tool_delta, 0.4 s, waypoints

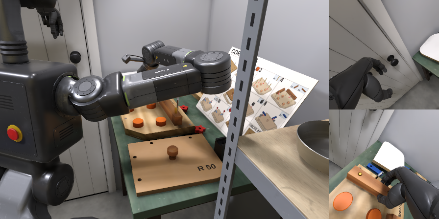R -93 409 946, -4 100 -1, -33 0 95, 24, tips 15 25 124, 24 65 126, 6 64 125, -10 43 56, -20 38 53. L -463 188 1045, 0 100 0, 13 0 -99, 49, tips 15 -15 124, 23 -78 125, 6 -79 125, -10 -40 66, -22 -39 60. Base. Camera 492, 0 47 88, 100 -1 0

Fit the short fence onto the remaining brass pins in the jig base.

R500499510500500500486t503526491i498486496m500487495r500500499l501500500 L500500500500500500499i500501500r500500500l501500500 B500500500
